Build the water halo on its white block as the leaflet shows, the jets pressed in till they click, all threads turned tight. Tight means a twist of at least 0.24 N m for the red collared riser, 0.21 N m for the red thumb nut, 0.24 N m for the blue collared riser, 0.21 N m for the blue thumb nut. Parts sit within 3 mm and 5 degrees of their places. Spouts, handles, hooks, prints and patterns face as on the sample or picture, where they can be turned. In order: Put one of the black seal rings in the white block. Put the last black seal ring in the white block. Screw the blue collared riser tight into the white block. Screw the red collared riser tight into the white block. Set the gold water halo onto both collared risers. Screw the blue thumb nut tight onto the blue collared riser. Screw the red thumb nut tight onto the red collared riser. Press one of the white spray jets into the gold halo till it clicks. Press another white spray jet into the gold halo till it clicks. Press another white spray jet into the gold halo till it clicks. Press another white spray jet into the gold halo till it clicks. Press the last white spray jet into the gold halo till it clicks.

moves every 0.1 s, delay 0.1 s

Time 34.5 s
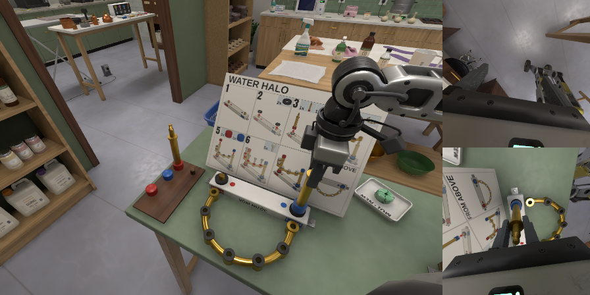C542 R553585323500600500451500413027e618530292 L369551258500600500592500539110e386502188 E477541

R500501501500557500500
R499501501500557500500
R499501501500557500500
R500501501500557500500
R500501501500558500500
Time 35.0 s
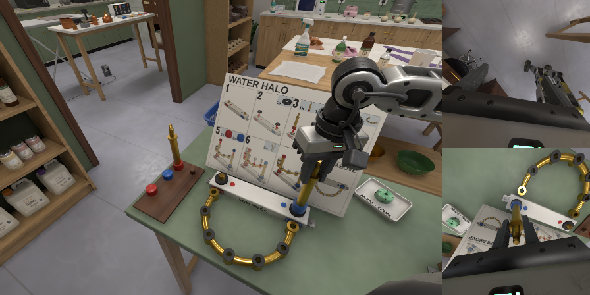C542 R553585323500600500400500508027e618531292 L369551258500600500592500539110e386502188 E477541

R500501501500558500500
R499501501500557500500
R499501502500557500500e499496501 Le501500500
R500501502500557500500
R500501502500562500500
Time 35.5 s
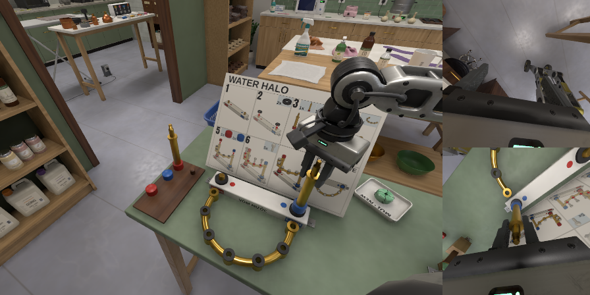C542 R553585323500600500445500584027e618530292 L369551258500600500592500539110e386502188 E477541

R500501502500556500500
R500501501500534500500
R500501501500513500500
hold
hold
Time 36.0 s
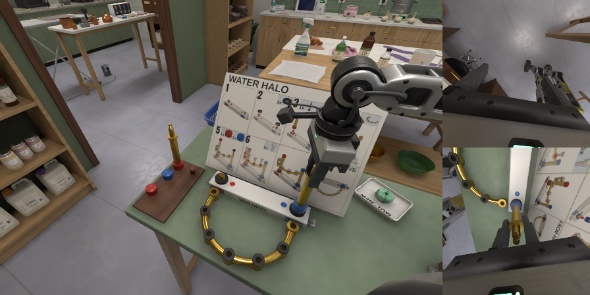C542 R553585323500600500518500598027e618530292 L369551258500600500592500539110e386502188 E477541

R500501501500500500511
hold
hold
hold
R500500500500496500500
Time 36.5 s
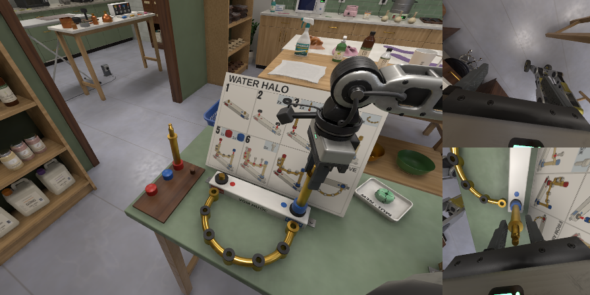C542 R553585323500600500518500598038e618530292 L369551257500600500592500539110e386502188 E477541

R500500500500477500500
R501500500500457500500
R501500500500447500500
R500500500500445500500
R500500500500445500500
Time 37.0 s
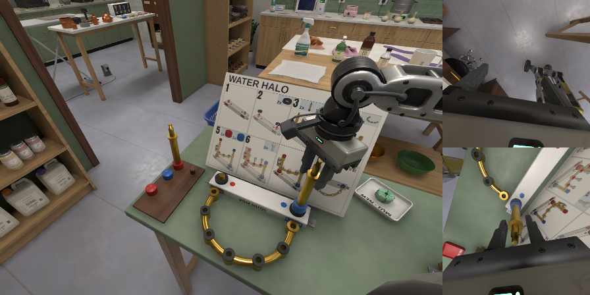C542 R553585323500600500447500585038e618530292 L369551258500600500592500539110e386502188 E477541

R500500500500444500500
R500500500500444500500
R500500500500445500500
R500500500500445500500
R500500500500444500500
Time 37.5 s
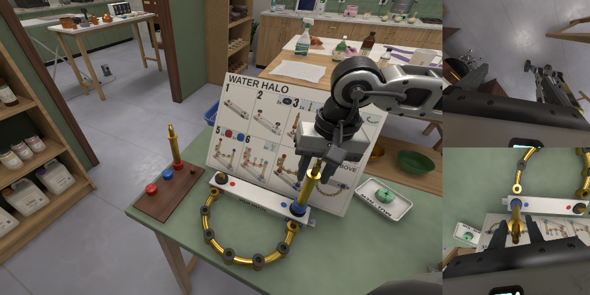C542 R553585323500600500400500499038e618530292 L369551257500600500592500539110e386502188 E477541

R500500500500444500500
R500501500500444500500
R500500500500445500500
R500500500500445501500
R500500500500444500500e501496499 Le501500500
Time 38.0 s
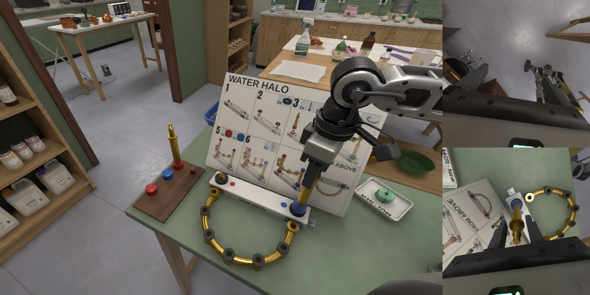C542 R553585323500600500441500419038e618530292 L369551257500600500592500539110e386502188 E477541

R500500500500444500500
R500499500500440500500
R500500500500442500500
R500500500500445500500
R500500500500445500500
